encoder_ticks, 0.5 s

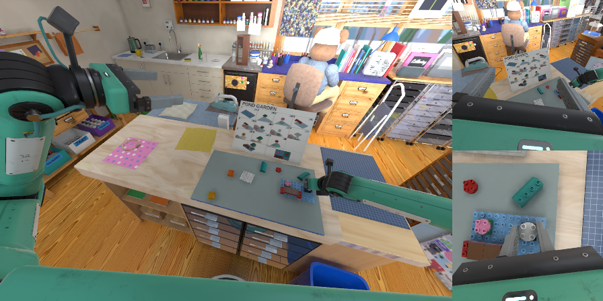R joints 64 68 -95 112 -142 49 64, 569 -376 56, 52 0 -86, 0 -100 0, 30. L joints 57 51 -16 140 -109 72 21, 485 170 551, 72 -65 -26, -69 -70 -17, 110. Torso joints 822. Base. Camera 136 5 696, 71 4 -70, 6 -100 0
2772,2827,969,3318,435,2605,2781,30,2695,2629,1868,3639,804,2865,2287,110,822,0,0,2048

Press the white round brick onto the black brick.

2775,2829,972,3321,443,2609,2776,21,2696,2629,1868,3640,804,2866,2288,110,822,0,0,2048
